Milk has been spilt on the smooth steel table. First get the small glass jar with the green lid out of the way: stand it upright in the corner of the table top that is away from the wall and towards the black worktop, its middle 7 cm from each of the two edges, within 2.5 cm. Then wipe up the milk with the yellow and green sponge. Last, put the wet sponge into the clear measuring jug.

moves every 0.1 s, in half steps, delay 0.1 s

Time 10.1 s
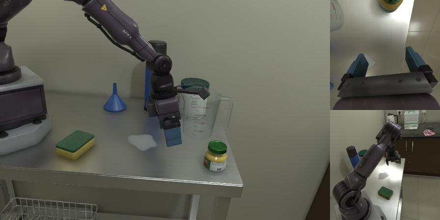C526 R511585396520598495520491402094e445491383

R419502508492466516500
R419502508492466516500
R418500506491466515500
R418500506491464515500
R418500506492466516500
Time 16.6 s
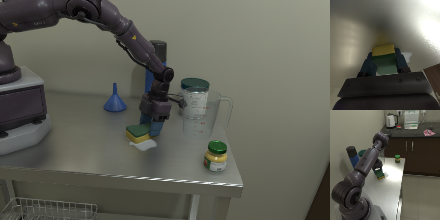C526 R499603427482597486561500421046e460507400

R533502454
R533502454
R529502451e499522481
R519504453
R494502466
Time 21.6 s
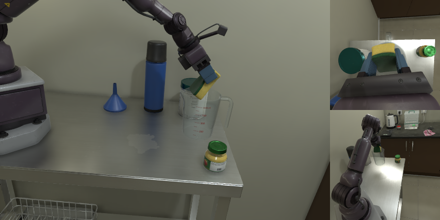C526 R542560437562578508512500401045e451485407

R498576501
R500560500
R500538500
R499518498
hold
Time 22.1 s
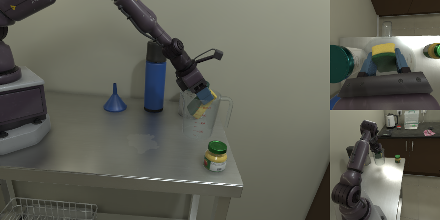C526 R541574437562578508512500401045e455490412

hold
R500500500
R500500500500500500520
hold
hold
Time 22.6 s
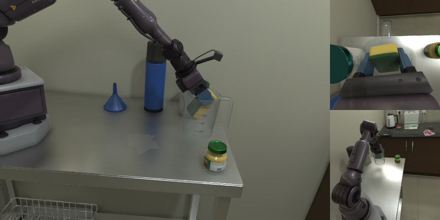C526 R541574437562578508512500401065e455490412

hold
R500498500
R498488501
R497472499
R493444499e481474475
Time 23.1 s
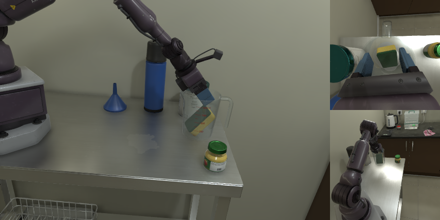C526 R541571437562578508512500401065e454489411

R486424497501500502511e472462469
R470424495498500512500e467462462
R452436494497500523516e467466462
R434450493496500532500e468470466
R425462492496500536500e469474472
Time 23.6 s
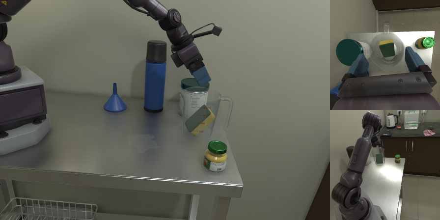C526 R531553436551586506512500401092e446479402

R423472491495500539500
R425476492495500539500
R427480492495500539500
R427480492497500538500
R429482491496500536500
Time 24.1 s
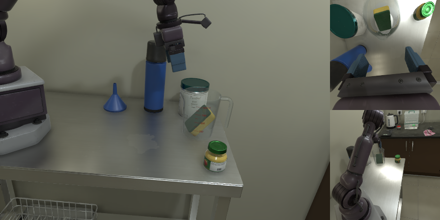C526 R511547434519598502512500401092e439474399

R436484492497500534500
R455488495497500525500
R472494496498500516500
R486498497
hold
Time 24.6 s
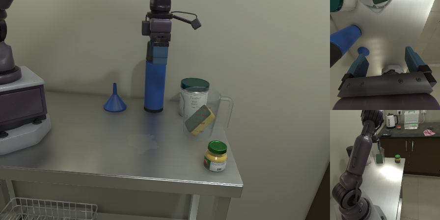C526 R501544432500600500513500401092e437472398

hold
hold
hold
hold
hold
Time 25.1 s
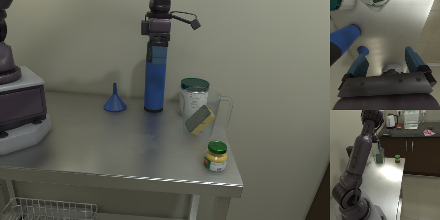C526 R500544432500600500512500401092e437472398

hold
hold
hold
hold
hold
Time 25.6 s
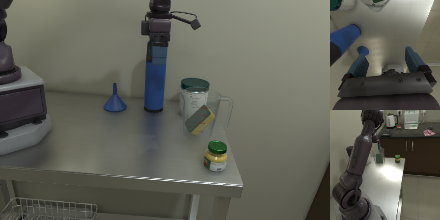C526 R500544432500600500512500401092e437472398

hold
hold
hold
hold
hold
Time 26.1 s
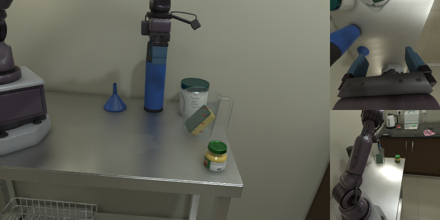C526 R500544432500600500512500401092e437472398

done
